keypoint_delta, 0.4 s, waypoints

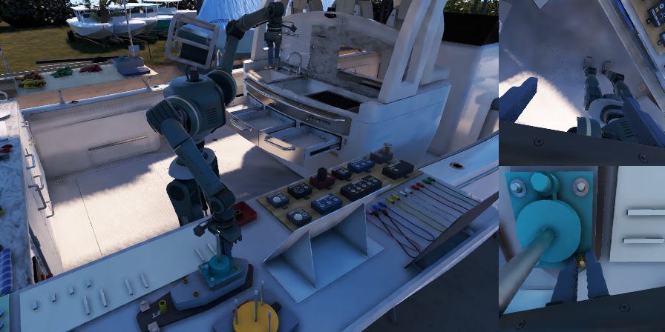R -79 775 765, 1 100 0, -71 1 70, 12. L 115 330 1574, 0 100 0, -31 0 -95, 110. Base. Camera 865, 0 51 86, 100 0 0

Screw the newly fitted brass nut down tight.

R500500500520501512475500490 L500500500 B500500500
